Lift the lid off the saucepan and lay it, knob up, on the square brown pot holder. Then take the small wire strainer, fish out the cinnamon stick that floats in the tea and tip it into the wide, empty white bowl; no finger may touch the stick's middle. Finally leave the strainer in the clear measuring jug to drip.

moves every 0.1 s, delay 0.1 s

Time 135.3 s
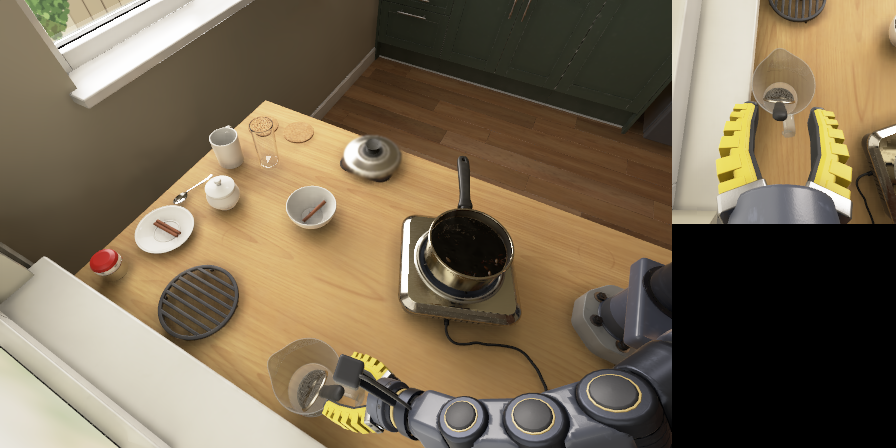C555 R507620269440573533548500588044e578565271

done
